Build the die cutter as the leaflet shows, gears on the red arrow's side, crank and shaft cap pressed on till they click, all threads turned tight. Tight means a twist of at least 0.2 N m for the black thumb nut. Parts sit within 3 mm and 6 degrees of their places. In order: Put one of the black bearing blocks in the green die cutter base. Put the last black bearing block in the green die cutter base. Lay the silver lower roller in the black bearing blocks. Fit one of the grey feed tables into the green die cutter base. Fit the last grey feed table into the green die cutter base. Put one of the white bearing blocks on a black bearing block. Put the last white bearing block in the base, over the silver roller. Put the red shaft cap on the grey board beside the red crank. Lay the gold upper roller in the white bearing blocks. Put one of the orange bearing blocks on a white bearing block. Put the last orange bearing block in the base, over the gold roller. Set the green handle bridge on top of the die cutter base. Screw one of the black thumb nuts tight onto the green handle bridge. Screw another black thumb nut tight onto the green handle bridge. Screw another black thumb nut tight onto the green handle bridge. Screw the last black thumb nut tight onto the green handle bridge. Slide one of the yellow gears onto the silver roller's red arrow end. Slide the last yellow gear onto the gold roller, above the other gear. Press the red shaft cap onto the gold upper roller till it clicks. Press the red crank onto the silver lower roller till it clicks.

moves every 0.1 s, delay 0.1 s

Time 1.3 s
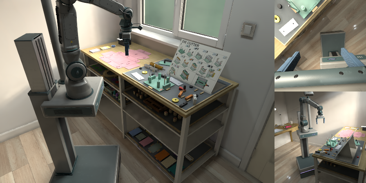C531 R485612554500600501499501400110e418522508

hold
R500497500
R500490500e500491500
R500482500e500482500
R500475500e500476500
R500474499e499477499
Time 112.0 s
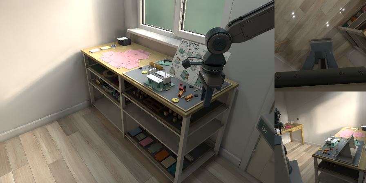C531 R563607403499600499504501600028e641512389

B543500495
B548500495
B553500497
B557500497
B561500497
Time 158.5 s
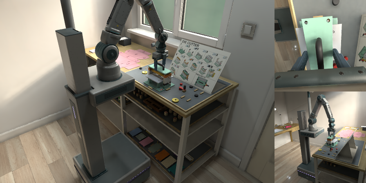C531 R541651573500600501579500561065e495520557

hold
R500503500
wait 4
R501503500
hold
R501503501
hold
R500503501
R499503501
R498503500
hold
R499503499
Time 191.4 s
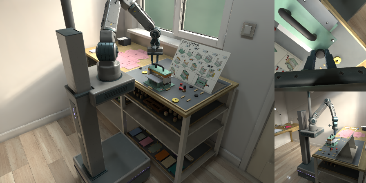C531 R533650592500600502402499520024e467534596

R499500500500564500500
R500500500499564500500
R500500500499563500500e487525520
R500500500499560500500
R500500500500539500500
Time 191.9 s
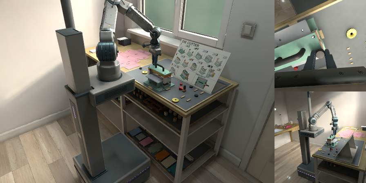C531 R533650593499600502475498597024e461545607

R500500499500516500500
hold
hold
R500500499500476500510
R500500499500452500500e506485489
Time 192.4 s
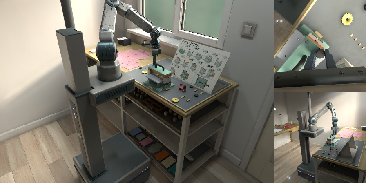C531 R533651593499600502509498600024e459549609

R500499500500440500500
R500500500500439500500
R500499500500439500500
R500500499500439500500e513480482
R500500500500439500500
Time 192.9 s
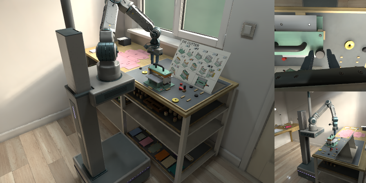C531 R533650593499600501424498565034e464539601

R500500500500438500500
R500499500501438501500e514484479
R500499499500439501500
R500500500500439500500
R500500501500439500500
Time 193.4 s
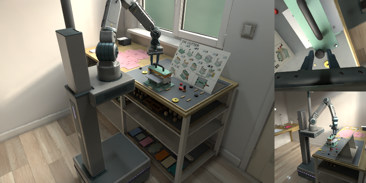C531 R533650592499600501407500465034e470531591

R500500500500439500500
R500500500500439500500
R500500500500439501500e515491483
R500500499500439501500
R501500500500439501500
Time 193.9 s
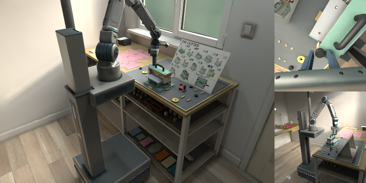C531 R533650592500600501486501401034e478525581

R500500500500440500500e512494485
R500499500501440500500
R499500500500439501500
R501500499500439500500
R501500500500439500500e510497487
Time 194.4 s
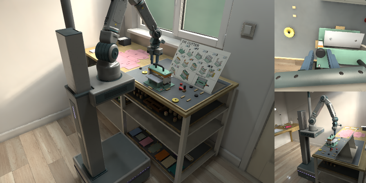C531 R533650592500600501580501440034e485522572

R500500500500439500500
R500500500500439500500
R500500500500439501500
R500500500500439501500
R500499500500439500500e509499489
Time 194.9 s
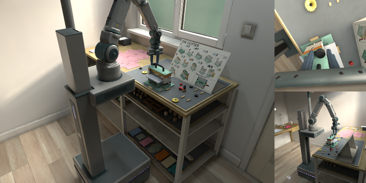C531 R534650592500600500591500542034e490521565

R500500500501439500500
R500500500501439500500
R500500500500440500500
R500500500500440500500
R500500500500443500466e509501489
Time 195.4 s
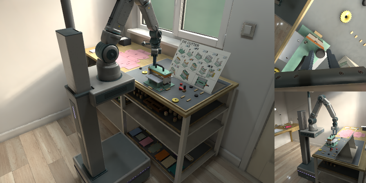C531 R534650592500600500507500600034e496520558

R501500500500463500500
R500500500500485500500
hold
R500500500500500500500
hold
hold
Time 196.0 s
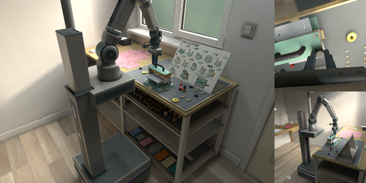C531 R534650592500600500454500589023e498521555

R500500500500524500500
R500500500500548500500
R500500500500561500500
R500500500500562500500
R500500500500562500500
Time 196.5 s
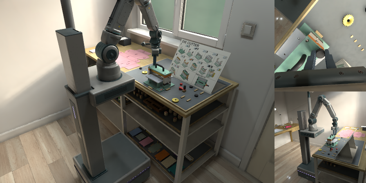C531 R534650592500600500516500599023e496521558

R500500500500561500500
R500500499500561500500e487500515
R500500499500562500500
R500500499500562500500
R499500499499562500500
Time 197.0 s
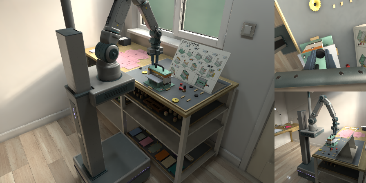C531 R534650592499600501595500532023e490521565

R499500499499561500500
R499500499499561500500
R499500499499561500500
R499500499499562500500
R499500499499562500500
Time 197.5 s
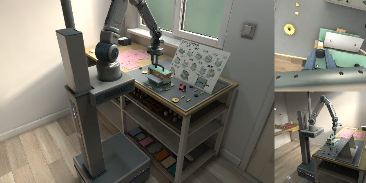C531 R534650592500600501573501432023e485522572

R499500499499561500500e484506519
R499500499499561500500
R499500499499562500500
R499499499499562500500
R499499499499560500500
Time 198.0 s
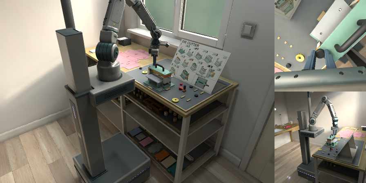C531 R534651592500600502474502403023e478525581

R499499500500550500500
R499499500500540500500e488509515
R499499500500534500500
R499499500500531500500
R500500500500488500500
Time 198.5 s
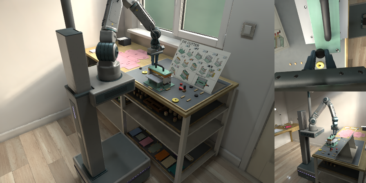C531 R534651592500600502414501449023e472529589

hold
hold
hold
hold
R500500499500511500500
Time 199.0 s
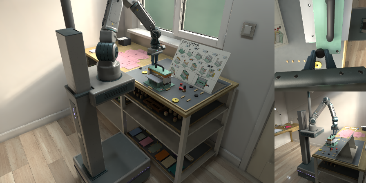C531 R533651593500600502423501436023e473528588

R500500499500521500500
R500500500500519500500
hold
hold
hold
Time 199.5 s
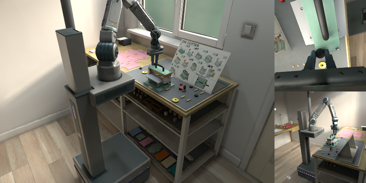C531 R533651593500600502412501453023e472529590

R500500500500501500511
hold
hold
hold
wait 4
R500488499
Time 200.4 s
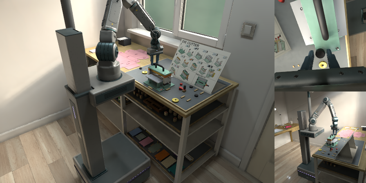C531 R534651593500600502412501453034e472529590

R501477499500498500500
R506471497500490500500
R513474494500480500500
R523487490500469500500
R529500488500461500503e528501493
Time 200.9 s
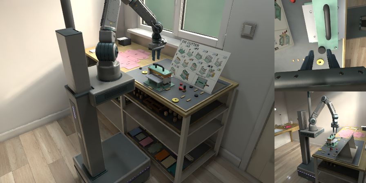C531 R537640591500600502422501438034e470525584

R531510487499457500500
R531512487499456500500
R530513486500456500500
R531513485501456500500
R531514486500456500500
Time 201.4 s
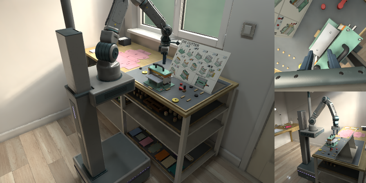C531 R552645583500600501486501401037e486526579

R531513487500456500500e533511491
R530513487500455500500e532512491
R530513486500455500500
R530514486500456500500
R531514486501456500503
